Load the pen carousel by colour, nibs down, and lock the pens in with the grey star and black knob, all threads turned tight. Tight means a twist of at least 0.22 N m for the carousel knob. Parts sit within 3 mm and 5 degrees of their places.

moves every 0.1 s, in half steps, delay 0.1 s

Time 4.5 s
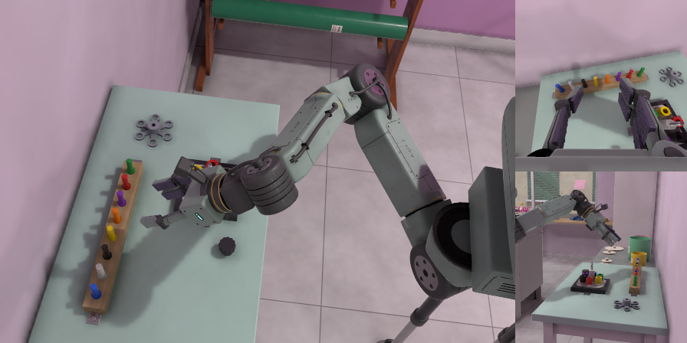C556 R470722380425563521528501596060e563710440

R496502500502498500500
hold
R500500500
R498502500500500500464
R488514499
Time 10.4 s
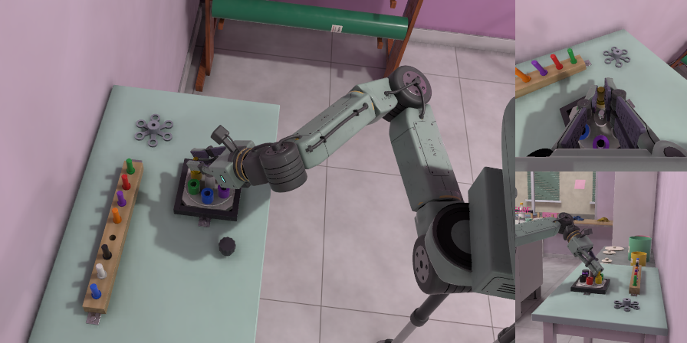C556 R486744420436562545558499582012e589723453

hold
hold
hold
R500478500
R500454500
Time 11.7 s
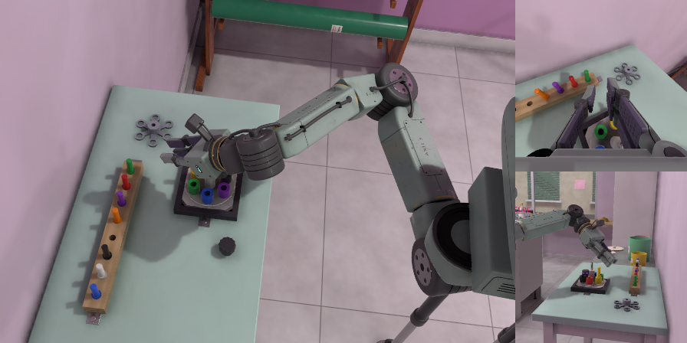C556 R469737417433561542552499585021e576720449

R434542503502492504500e470528496
R455532507502494504500
R477516506
R494506504500498502500
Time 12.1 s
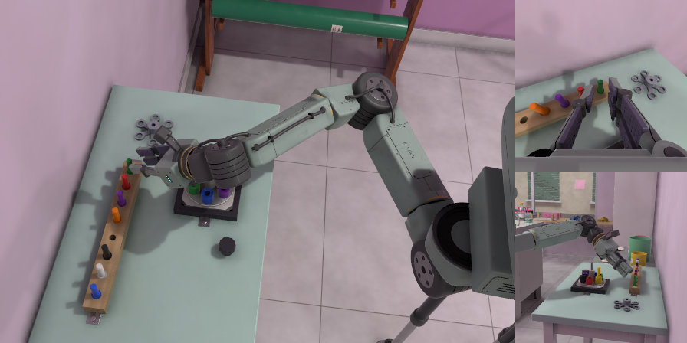C556 R457745418429559539548499588024e571724448

hold
hold
R487512507
R477522514
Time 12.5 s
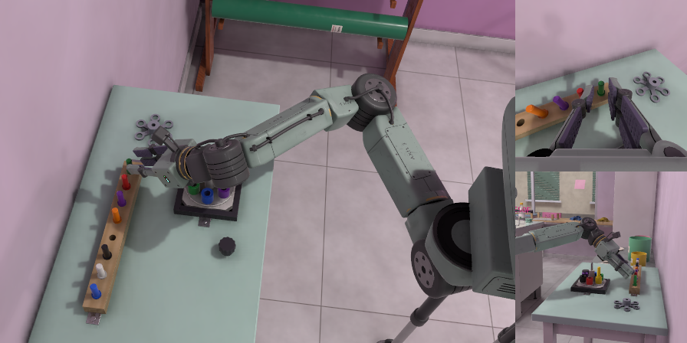C556 R456745418429559538547500588024e571725448

R475524514
R481516509500500500484
R490508503
R496502502
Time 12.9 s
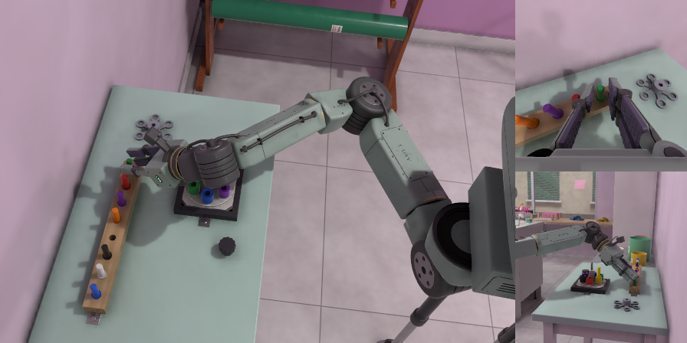C556 R452750421429559538547500588024e569727448

R498500502
hold
hold
hold
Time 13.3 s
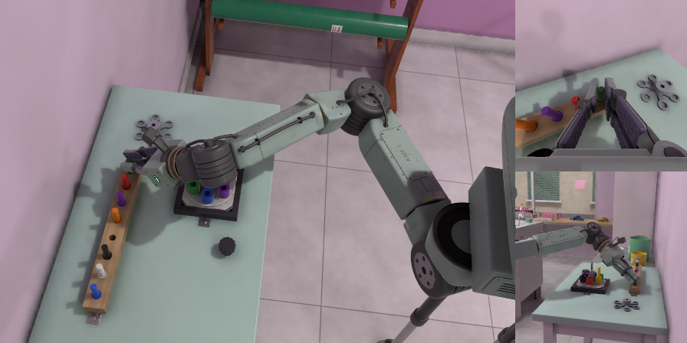C556 R451750421429559538547500588011e569728448

R500500500500500500496
hold
hold
R500478500
R502456500500502500500
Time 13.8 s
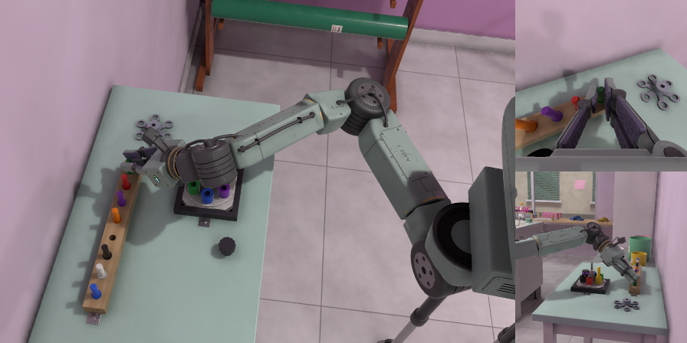C556 R451750421429559538547500588011e569728448

R508438499500512500500
R514436497500524500500
R529446490500532500500
R547462483500534500500e482450477
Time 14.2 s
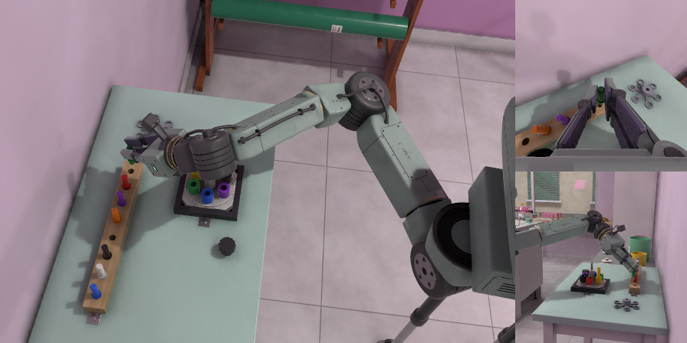C556 R453737421433559546557500582011e566721445

R566482477500534500500
R578494474500536500500
R582500472500536498500
R584502472500536498500e491460479
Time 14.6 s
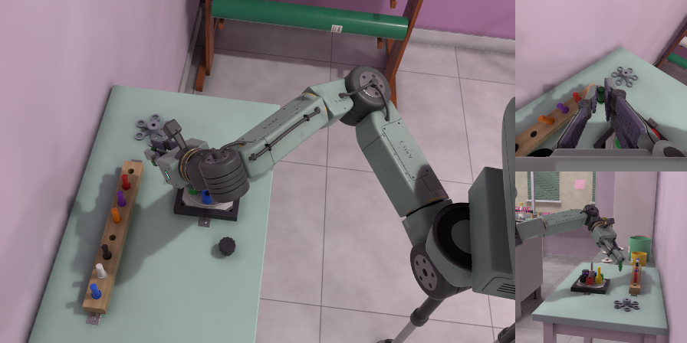C556 R470733415448558563577501563011e563712441

R578504474500534498500e496448476
R566506479500530498500e498446474
R543514485500524498500e496460478
R523520494500518498500e491476483
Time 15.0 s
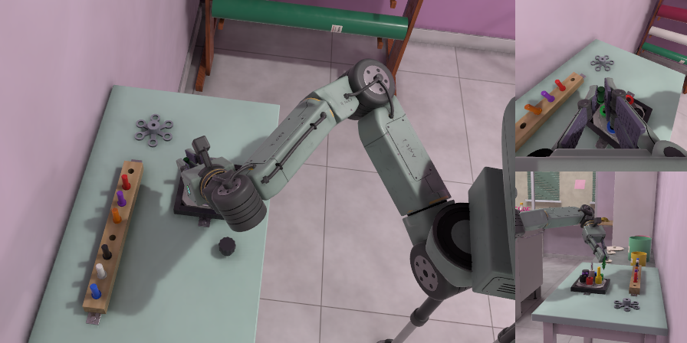C556 R482734411461558572588500547011e563704438

R508516499e493490491
hold
hold
R500500500
R500502500
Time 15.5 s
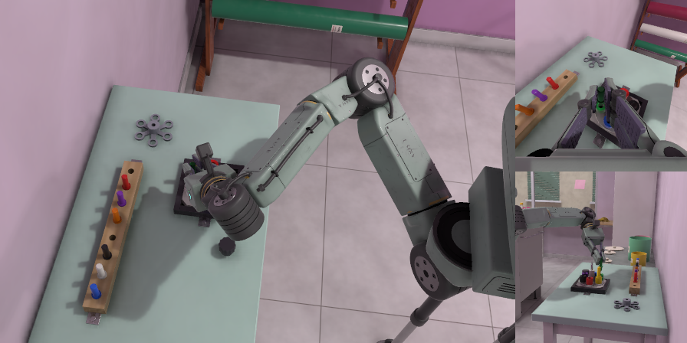C556 R484736410466559574591500542011e562701435

R502510498
R502518498500500502500
R500524500
R500526500
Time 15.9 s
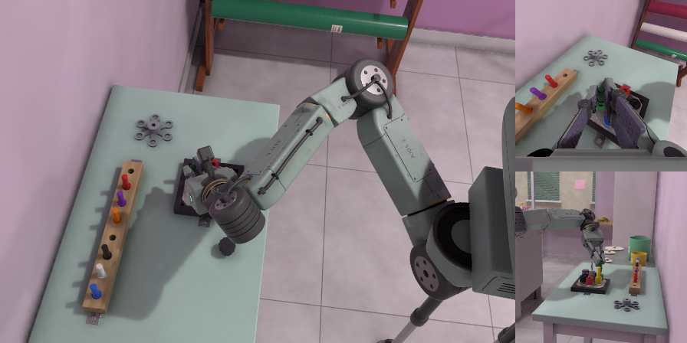C556 R484739410465558574591500542011e562702436

R500526500
R500522500
R500514500
R500506500
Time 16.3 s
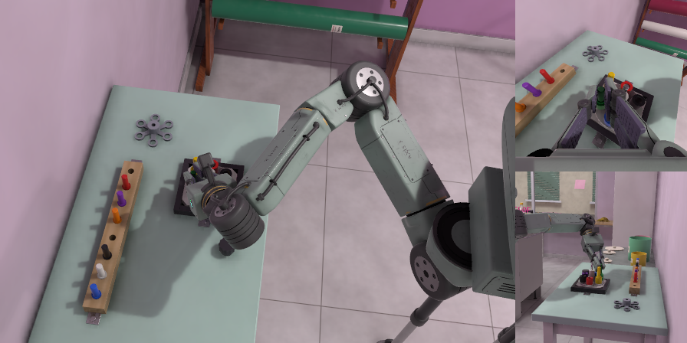C556 R484744410466558574591500542011e561704436

hold
hold
R500502500500500500510
R500502500500500500508
hold
